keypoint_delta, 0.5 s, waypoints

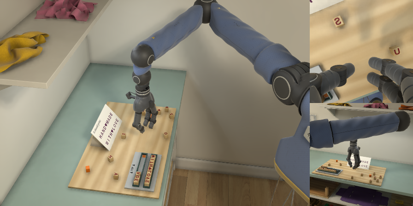R -34 1037 1327, 5 100 3, 57 -5 82, 22, tips 0 -23 176, 15 22 178, -15 21 178. Base. Camera 1920, 0 57 82, 100 -1 0

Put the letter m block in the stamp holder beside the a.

R527500694514499493471500508t500500500i500499500m500500500 B500500500
